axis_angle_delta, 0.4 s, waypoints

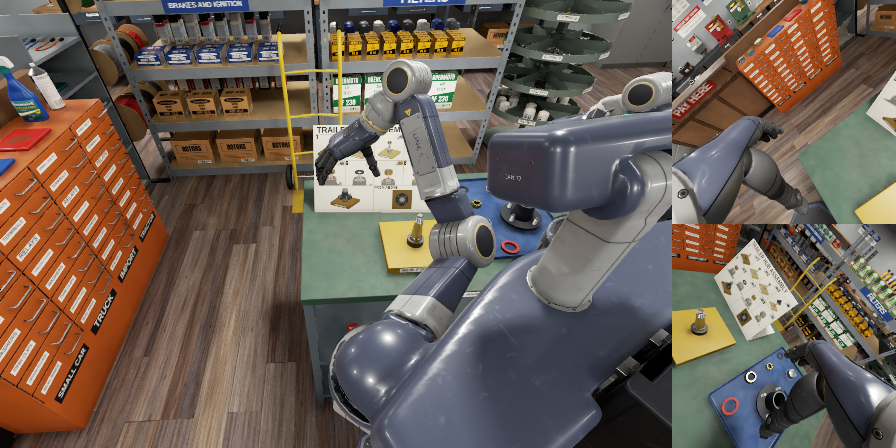R 329 -494 329, 0 0 -100, 100 0 0, 96, tips 15 -12 123, 21 106 124, 4 106 125, -13 107 122, -28 104 102. L 484 5 375, 2 -10 -99, -56 -82 7, 96, tips 15 12 123, 21 -106 124, 4 -106 125, -13 -107 122, -28 -104 102. Base. Camera -48 337 813, 64 -35 -69, -50 -87 -2

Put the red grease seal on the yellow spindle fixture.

right position: 0.0 0.0 0.0; rotation: -0.75 -0.66 -0.08 0.1
left position: 0.0 0.0 0.0; rotation: -0.84 -0.55 0.04 0.1
base: 0.2 -2.5 2.6
